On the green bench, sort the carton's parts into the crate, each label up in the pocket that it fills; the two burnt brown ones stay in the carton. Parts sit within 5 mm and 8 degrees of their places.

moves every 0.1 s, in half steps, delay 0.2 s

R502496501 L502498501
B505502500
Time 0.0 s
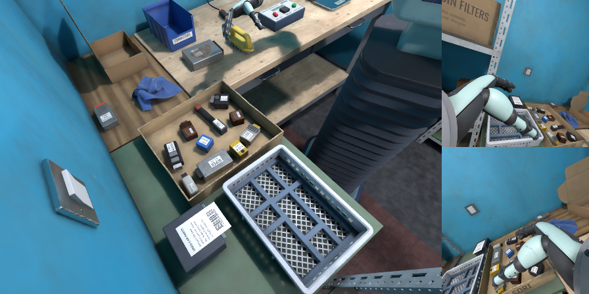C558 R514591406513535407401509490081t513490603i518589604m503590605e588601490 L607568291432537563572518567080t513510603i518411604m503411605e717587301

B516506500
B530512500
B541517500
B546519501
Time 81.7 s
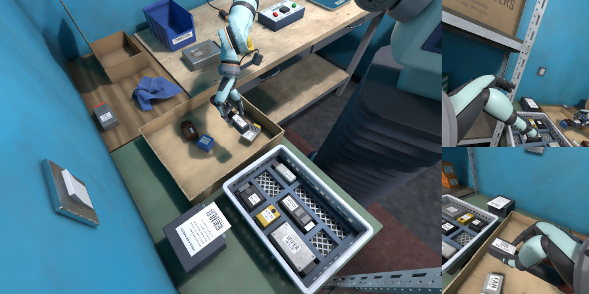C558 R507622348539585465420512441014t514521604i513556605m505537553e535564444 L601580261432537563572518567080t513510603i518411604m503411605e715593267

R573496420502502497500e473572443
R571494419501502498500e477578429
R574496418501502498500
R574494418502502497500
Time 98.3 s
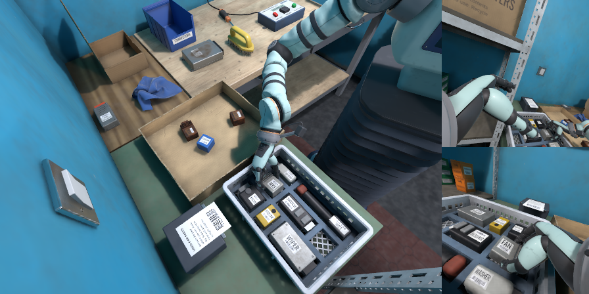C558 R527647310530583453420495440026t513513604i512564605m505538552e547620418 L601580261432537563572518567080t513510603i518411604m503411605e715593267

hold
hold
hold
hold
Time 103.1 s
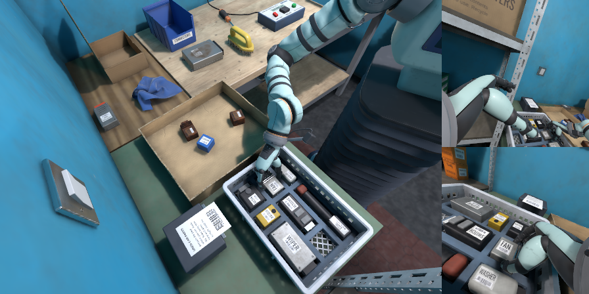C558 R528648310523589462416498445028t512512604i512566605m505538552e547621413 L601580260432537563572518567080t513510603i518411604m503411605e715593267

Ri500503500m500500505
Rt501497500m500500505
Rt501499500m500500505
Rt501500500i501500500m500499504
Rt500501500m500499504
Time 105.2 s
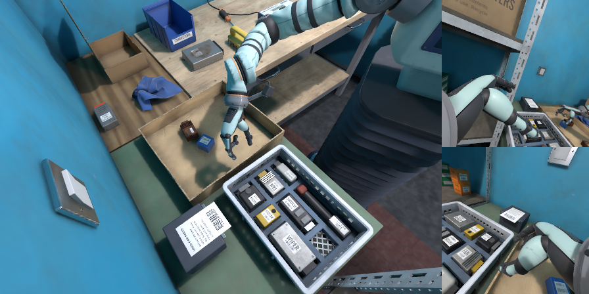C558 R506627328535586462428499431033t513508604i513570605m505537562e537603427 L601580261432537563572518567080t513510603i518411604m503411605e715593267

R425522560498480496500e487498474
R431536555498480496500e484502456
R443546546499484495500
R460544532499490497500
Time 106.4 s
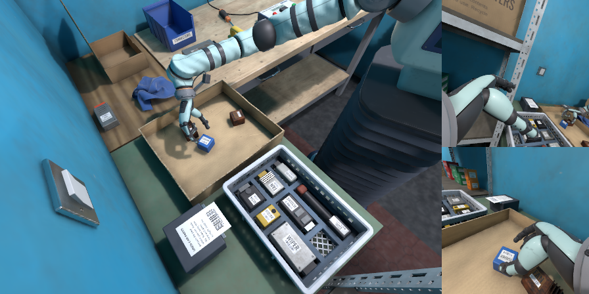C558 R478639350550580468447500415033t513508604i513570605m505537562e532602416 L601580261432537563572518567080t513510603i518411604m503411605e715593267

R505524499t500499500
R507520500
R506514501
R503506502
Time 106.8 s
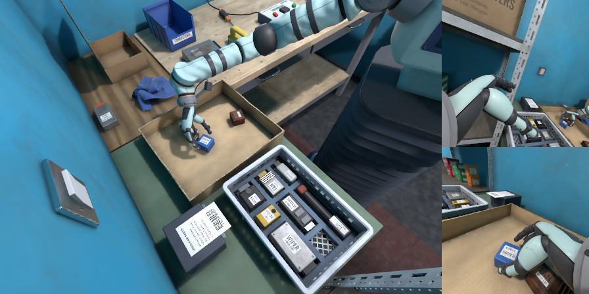C558 R479646349551581469448500415037t513505604i513573605m505537562e533604414 L601580261432537563572518567080t513510603i518411604m503411605e715593267

hold
R503496499
hold
hold
hold
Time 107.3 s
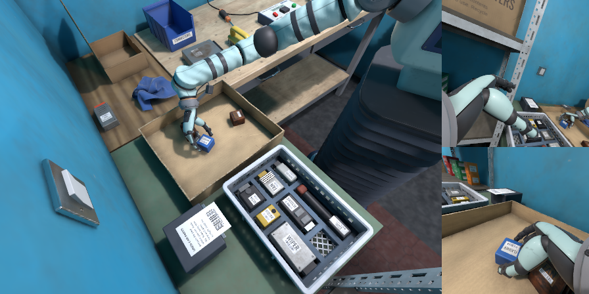C558 R479648349550581470448500415037t513505604i513573605m505537562e534605413 L601580261432537563572518567080t513510603i518411604m503411605e715593267

Rt500506500i500495500
hold
Ri500495500
Rt500504500i500495500
Rt500504500i500495500
Ri500495500
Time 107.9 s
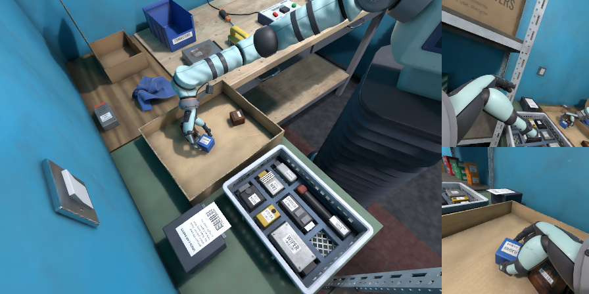C558 R479648349550581470448500415031t513509604i513569605m505537562e534605413 L601580261432537563572518567080t513510603i518411604m503411605e715593267

Rt500499500i500499500
Rt500506499i500494499m500500499
Rt501513498i501488498m500500497
Rt501517497i501484497
R502484501m500500497
R502462501t501517497i502483496m500500497
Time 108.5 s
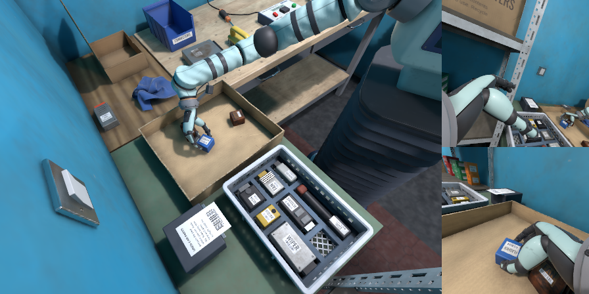C558 R479648349550581470448500415025t513513604i513565605m505537561e534605413 L601580261432537563572518567080t513510603i518411604m503411605e715593267

R505438499i502483497
R509416496m500500497
R523414481500504500500
R546428457500508500500
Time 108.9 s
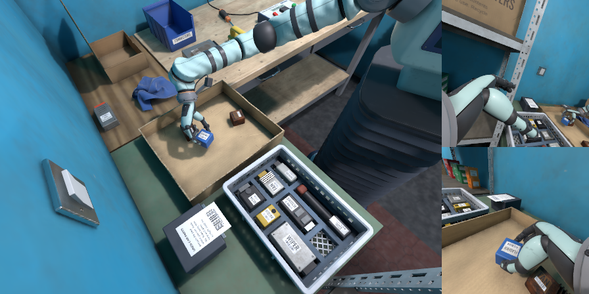C558 R480639348550581470448500415025t512513604i513564605m505537557e533603416 L601580261432537563572518567080t513510603i518411604m503411605e715593267

R563450440500510500500m500500498
R573472431498510499500
R576486426498510499500
R576494426498512499500m500501498
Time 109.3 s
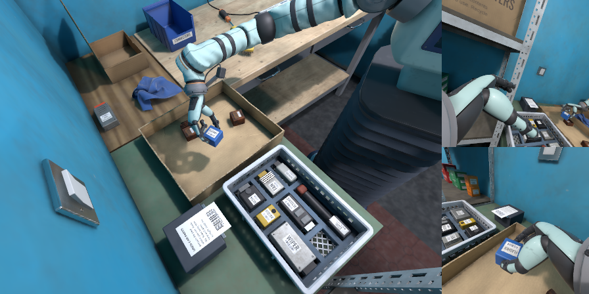C558 R490626338547582467442501418025t512513604i512564605m505537555e533599423 L601580261432537563572518567080t513510603i518411604m503411605e715593267

R576498426498512499500
R576498426497512501500e503524472
R576496426497512501500e504528461
R577498427498512499500e504526454
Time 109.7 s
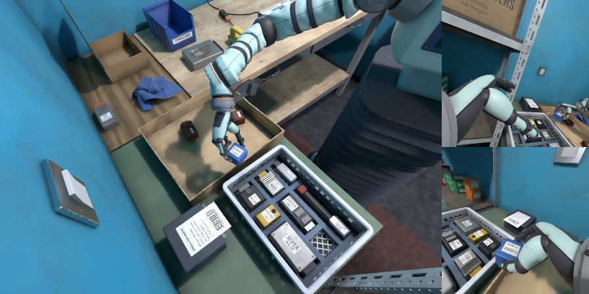C558 R506625321545581463435501424025t512513604i512564605m505538553e533601421 L601580261432537563572518567080t513510603i518411604m503411605e715593267

R577496427500512500500e507528444
R576498426500512500500
R576498426498512499500
R575498428500512500500
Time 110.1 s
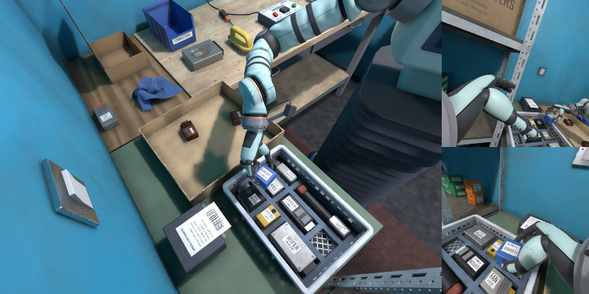C558 R523625304541581459429501430025t512513604i512564605m505538553e535607411 L601580261432537563572518567080t513510603i518411604m503411605e715593267

R575498428499512502500
R575498428499512502500
R575502431500512500500
R573512431500510500500
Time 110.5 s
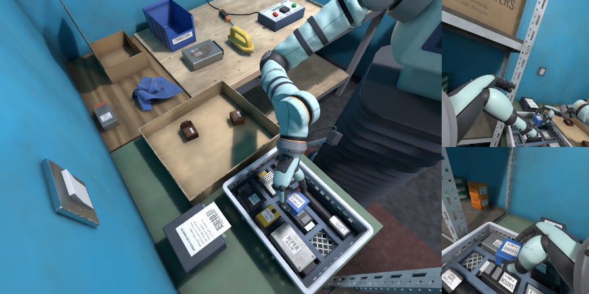C558 R539626287537581455422500437025t512513604i512564605m505538553e539614395 L601580260432537563572518567080t513510603i518411604m503411605e715593267

R562516441498508499500
R546518457
R529514475
R511504493
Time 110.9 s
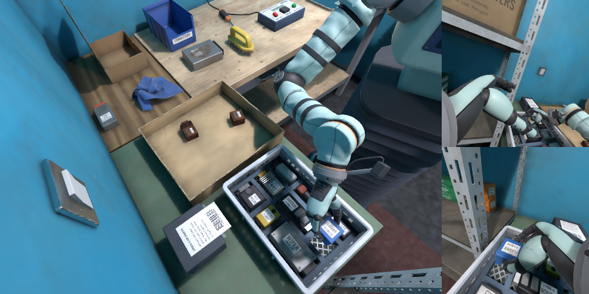C558 R553629272534581453418501443025t512513604i512564605m505538553e548619378 L601580260432537563572518567080t513510603i518411604m503411605e715593267

hold
R500498504
hold
R499506502
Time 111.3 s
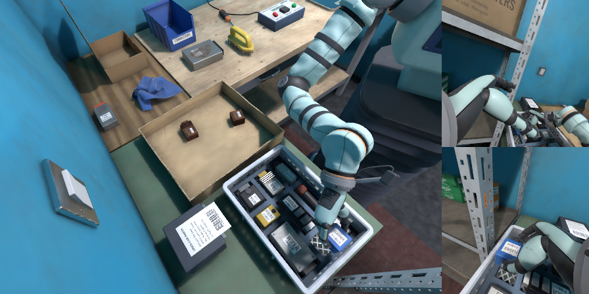C558 R556631270534581452418500443025t512513604i512564605m505538553e550620375 L601580260432537563572518567080t513510603i518411604m503411605e715593267

R498522503497502501500
R499538506
R499546506
R500546504
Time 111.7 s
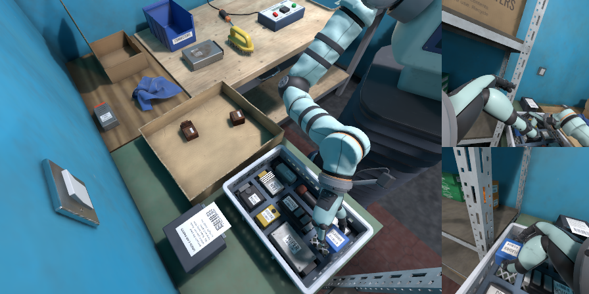C558 R556633270533581451418500443025t512513604i512564605m505538553e551621376 L601580260432537563572518567080t513510603i518411604m503411605e715593267

R501542503498500499500
R500532500
R501524503
R501514503
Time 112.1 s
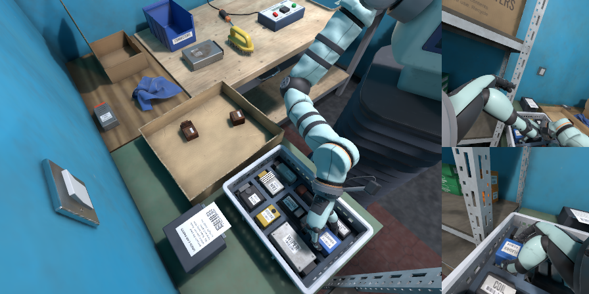C558 R555645270534580451418500443025t512513604i512564605m505538553e553624379 L601580260432537563572518567080t513510603i518411604m503411605e715593267

hold
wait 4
R498498503
hold
hold
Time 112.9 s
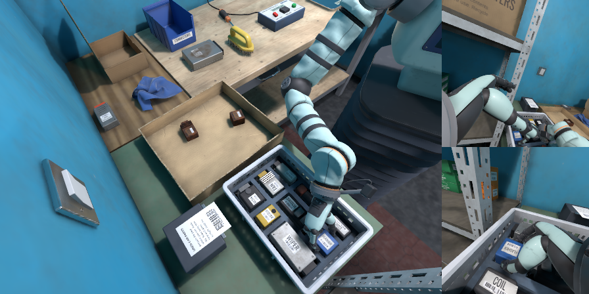C558 R555648270534580451418499443025t512513604i512564605m505538553e554625379 L601580260432537563572518567080t513510603i518411604m503411605e715593267

hold
Rt500509499i501491499
Rt499500500i500499500
Rt500499500i500501500
Rt500498500i500502500
Rt500498500i500502500
R502498501t500497500i500502500
Rt500497500i500503500
R501498503t500497500i500502500
Rt500497500
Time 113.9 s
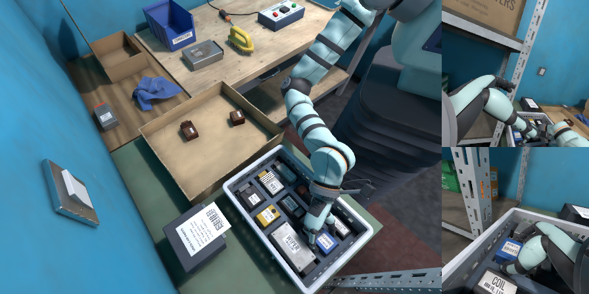C558 R555648270534580451418500443031t513509604i512568605m505538553e554625379 L601580260432537563572518567080t513510603i518411604m503411605e715593267

hold
Rt499498500
hold
R501496503
R501494503
hold
R502494501t499500500
R502480501t500501500
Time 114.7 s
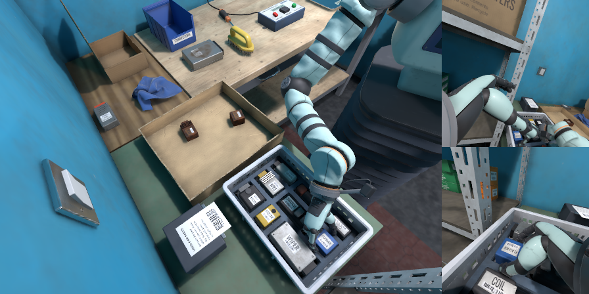C558 R555648271534580451418500443034t512507604i512569605m505538553e554625380 L601580260432537563572518567080t513510603i518411604m503411605e715593267

R501454503
R499430502t501502500i500501500m500499504e483482485
R499412502m500500505e478476478
R501424503m500500505e484480479
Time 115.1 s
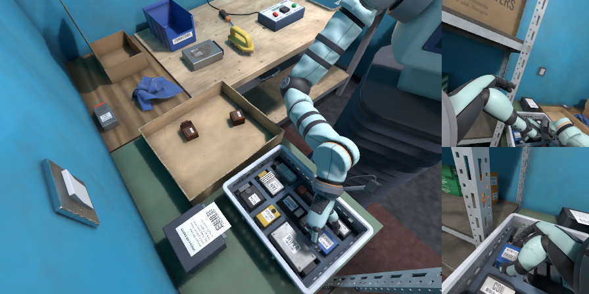C558 R555641271533580450418499443033t512507604i512569605m505538553e554624379 L601580260432537563572518567080t513510603i518411604m503411605e715593267

R501462503m500500505
Rm500499504
Rm500499504
hold
